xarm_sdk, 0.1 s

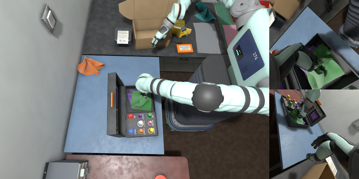R 442 -214 162, 7 5 -100, 82 57 9, 28, tips 13 19 105, 18 60 105, 3 59 105. L 527 80 57, -5 44 -90, -10 89 44, 0, tips 13 -24 104, 17 -36 103, 4 -35 104. Base. Camera 600 379 870, -2 -39 -92, -100 1 2
right.set_servo_cartesian([442.4, -214.5, 162.2, 174.9, 0.0, 124.9])
right.set_gripper_position(296)
right.move_thumb(12.8, 19.1, 104.5)
right.move_index(17.8, 59.9, 104.9)
right.move_middle(3.3, 59.5, 105.1)
left.set_servo_cartesian([526.7, 80.2, 57.0, 153.8, 0.0, -173.3])
left.set_gripper_position(0)
left.move_thumb(13.2, -23.6, 103.9)
left.move_index(17.3, -35.9, 103.2)
left.move_middle(3.8, -35.0, 103.5)
base.move(0.0, 0.0, 0.0)

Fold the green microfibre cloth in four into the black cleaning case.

right.set_servo_cartesian([442.4, -214.3, 162.2, 174.9, 0.0, 124.9])
right.set_gripper_position(294)
right.move_thumb(12.7, 18.5, 104.7)
right.move_middle(3.3, 59.4, 105.0)
left.set_servo_cartesian([526.1, 77.1, 52.7, 152.1, 0.1, -173.8])
left.move_thumb(15.1, -45.5, 95.9)
left.move_index(15.7, -23.7, 96.0)
left.move_middle(4.9, -29.4, 101.2)
